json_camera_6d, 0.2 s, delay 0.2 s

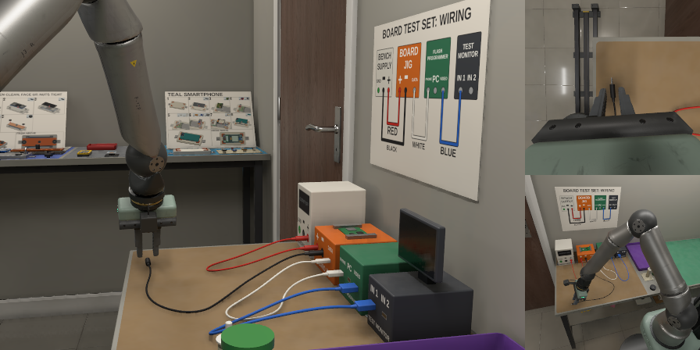R -240 156 1111, -10 86 51, 96 -5 27, 22. Camera 365, 0 -99 -16
{"arm": {"position": [-0.240, 0.156, 1.111], "rotation": [-0.255, -0.513, 0.820, 0.962, -0.047, 0.270], "gripper": 0.022}}

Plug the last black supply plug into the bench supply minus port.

{"arm": {"position": [-0.240, 0.175, 1.114], "rotation": [-0.256, -0.513, 0.820, 0.962, -0.048, 0.270], "gripper": 0.022}}
